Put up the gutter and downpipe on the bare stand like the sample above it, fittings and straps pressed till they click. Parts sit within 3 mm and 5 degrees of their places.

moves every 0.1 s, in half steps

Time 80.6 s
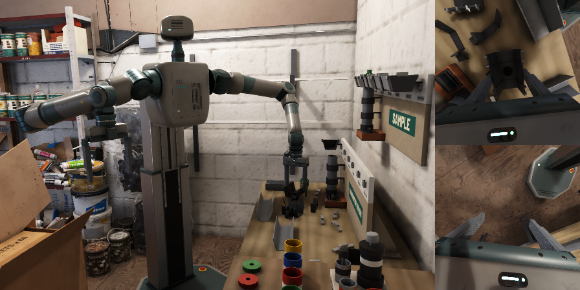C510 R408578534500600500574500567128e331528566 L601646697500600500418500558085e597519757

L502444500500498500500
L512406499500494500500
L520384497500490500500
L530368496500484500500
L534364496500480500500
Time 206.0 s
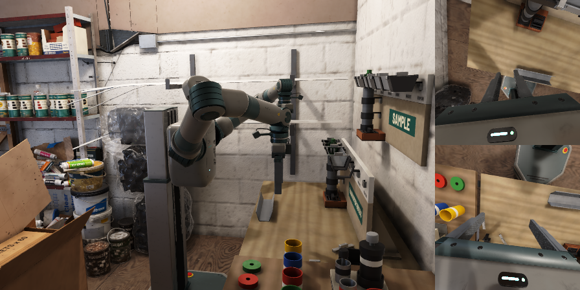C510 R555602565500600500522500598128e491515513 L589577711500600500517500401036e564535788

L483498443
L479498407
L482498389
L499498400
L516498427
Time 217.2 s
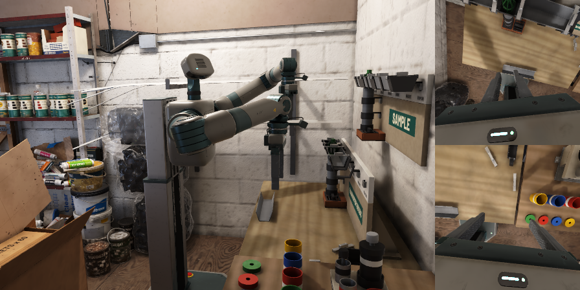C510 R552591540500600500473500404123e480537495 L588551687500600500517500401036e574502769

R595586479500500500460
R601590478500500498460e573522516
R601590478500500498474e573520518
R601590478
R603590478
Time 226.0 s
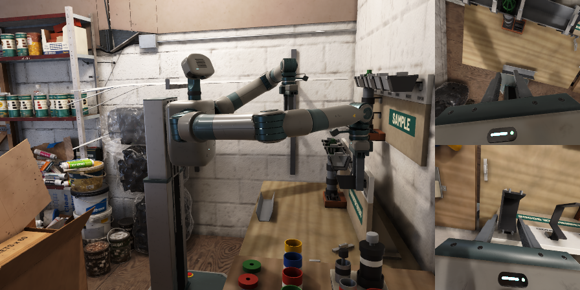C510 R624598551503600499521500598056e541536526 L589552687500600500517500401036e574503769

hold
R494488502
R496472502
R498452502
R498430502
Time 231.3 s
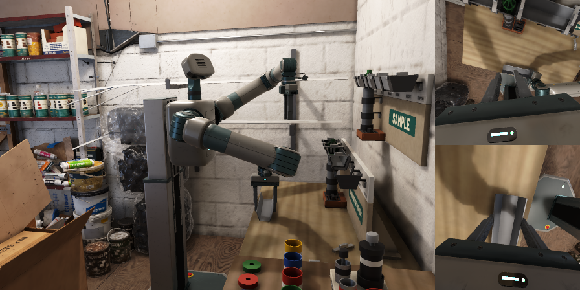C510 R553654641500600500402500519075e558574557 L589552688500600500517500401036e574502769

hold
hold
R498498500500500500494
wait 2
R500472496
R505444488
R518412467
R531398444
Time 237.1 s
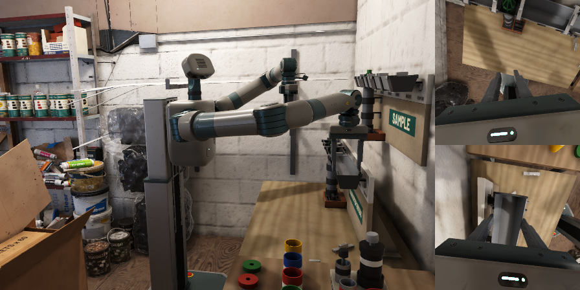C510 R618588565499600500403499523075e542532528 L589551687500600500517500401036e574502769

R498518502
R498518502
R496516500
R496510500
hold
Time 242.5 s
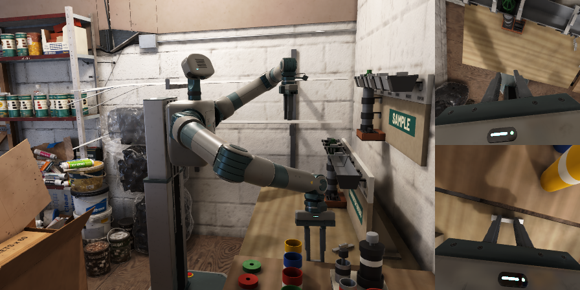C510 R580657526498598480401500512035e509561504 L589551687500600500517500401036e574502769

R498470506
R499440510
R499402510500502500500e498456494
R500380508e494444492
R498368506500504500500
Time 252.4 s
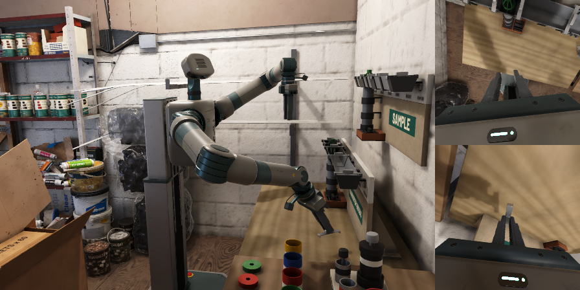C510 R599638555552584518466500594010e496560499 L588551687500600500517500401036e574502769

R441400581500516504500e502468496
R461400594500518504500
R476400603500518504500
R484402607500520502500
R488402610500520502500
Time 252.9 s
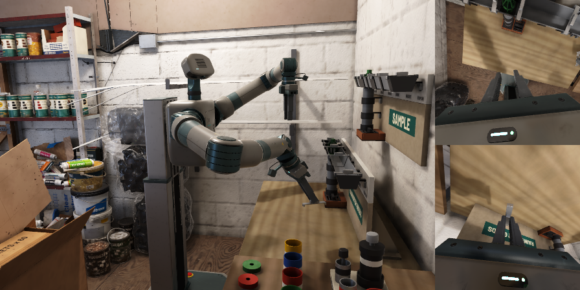C510 R591616576552585511480500598010e503554501 L589551687500600500517500401036e574502769

R490402610500522502500e619460557
R492404608500522502500e625450567
R492404608500522500500e626442579 Le502502498
R492404608500522500500
R494402606500522498500
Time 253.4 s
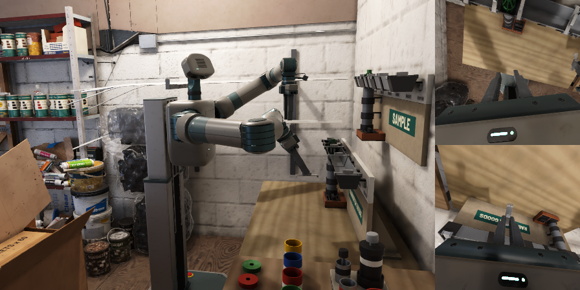C510 R590595601553585501498500600010e530542516 L589552687500600500517500401036e574502769

R506402605500522498500
R522406601500522498500
R555418587500520498500
R584434567500518498500e561452593
R608460534500516498500e541476564
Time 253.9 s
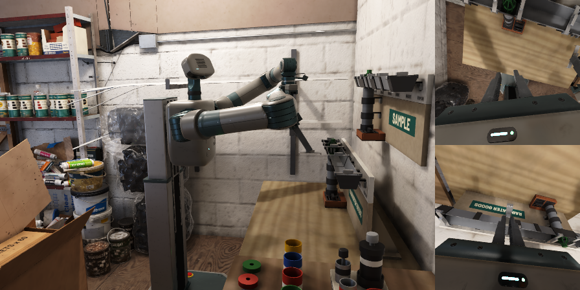C510 R601576620553585492514501599010e551528540 L589552688500600500517500401036e574502769

R618482506500514496500e528496544
R619500485500512496500e519514525
R611508476500510494500e515520519
R594510475e511522513
R573510480e509514513
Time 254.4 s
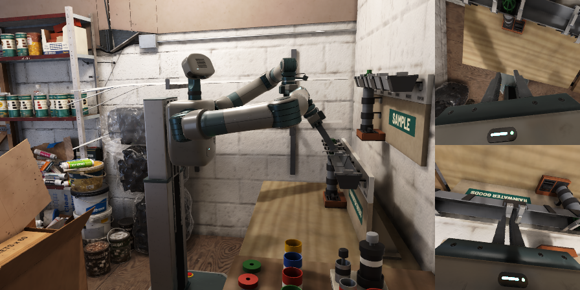C510 R626577618553584488522500598010e556528548 L589552687500600500517500401036e574502769

R543508484e506512506
R519502489500500498500
R502500494
hold
hold
hold
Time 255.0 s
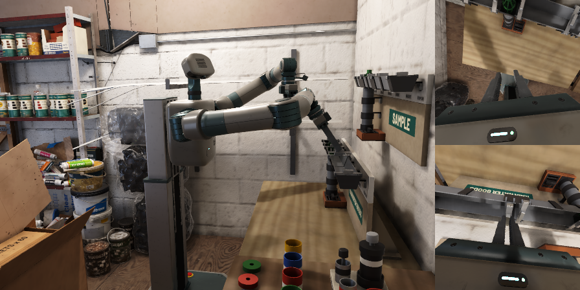C510 R630578617554584488522500598010e557529549 L589552688500600500517500401036e574502769

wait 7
R496496498
hold
hold
hold
R498506500
R496514498
R496522498
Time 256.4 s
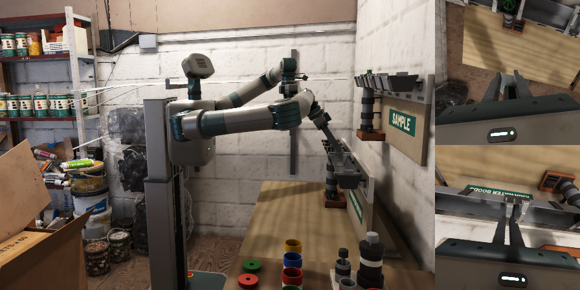C510 R630579617554584488522500598010e557530548 L589552688500600500517500401036e574502769

R496526498
R498530498
R498532500
R498530500
R496530500500502500500
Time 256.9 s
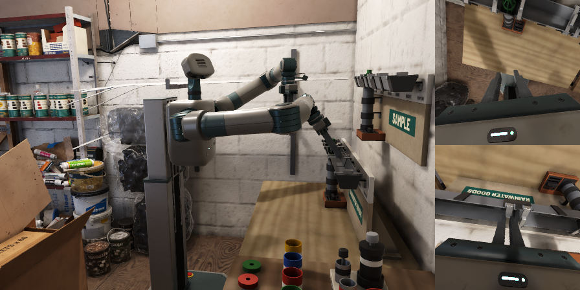C510 R630583616554583488522500598010e557533548 L588551688500600500517500401036e574502769

R496532500
hold
hold
hold
hold
R496516500
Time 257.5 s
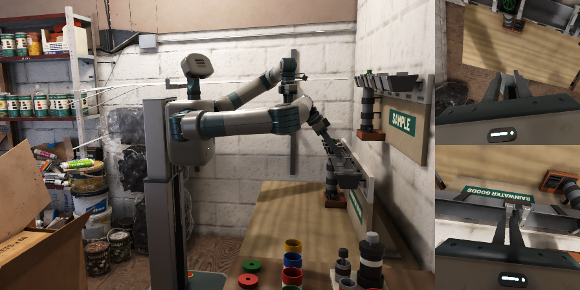C510 R630583616556582487522500597010e557534548 L588551688500600500517500401036e574502769

R496502500500500506514
R496500500
R498492500
hold
R492490500
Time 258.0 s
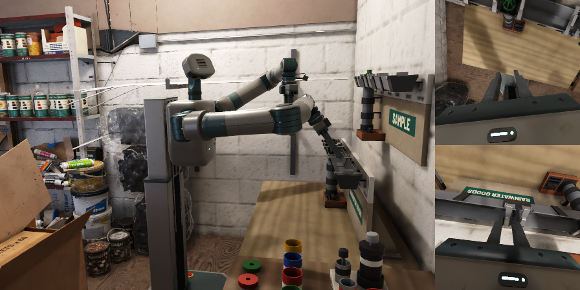C510 R630584617554583487522501597024e557534548 L589552688500600500517500401036e574502769

R486480501
R474466505e496474500
R449454511
R423450516
R401456521
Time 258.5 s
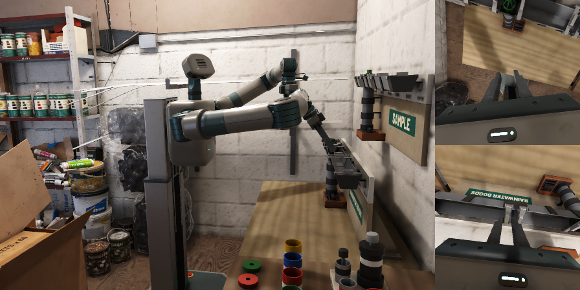C510 R622577618554583487522500597024e556528548 L589552688500600500517500401036e574502769

R387464524
R385472524e496472504
R389478524500500500540e494458506
R407486519500500502540e494458508
R429492514500500502540e492456508
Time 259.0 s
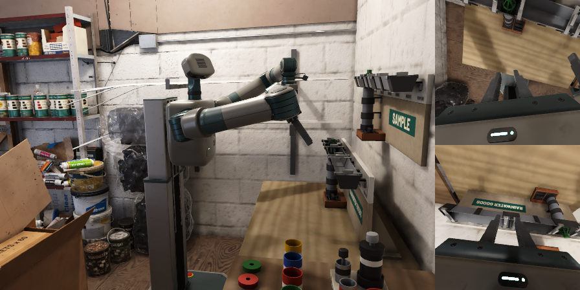C510 R598570624555583488522500598058e554520548 L589551688500600500517500401036e574502769

R460498508500502502522e494468504
R482498503e498484504
hold
hold
hold
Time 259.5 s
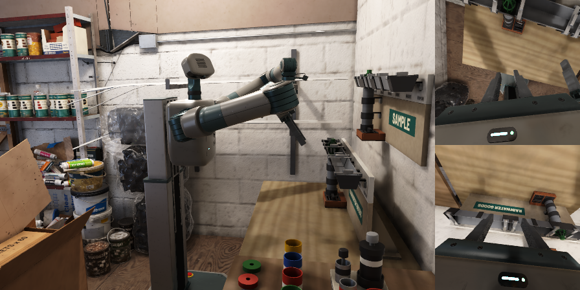C510 R593570625554583487523500597080e553516549 L589552688500600500517500401036e574502769

hold
hold
hold
hold
hold
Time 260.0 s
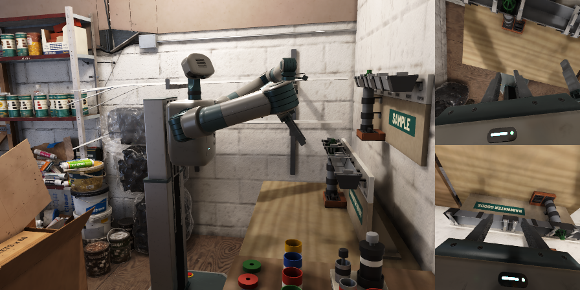C510 R593570625554583487523500597080e553516549 L589552688500600500517500401036e574502769

hold
hold
hold
hold
hold
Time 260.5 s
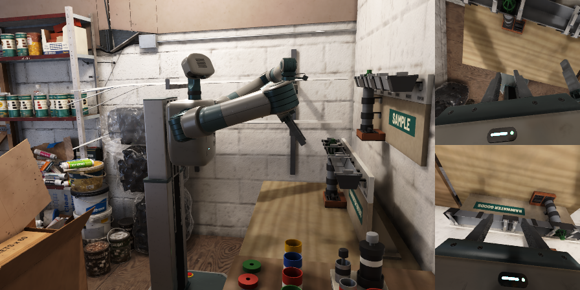C510 R593570625554583487523500597080e553516549 L589552688500600500517500401036e574502769

done
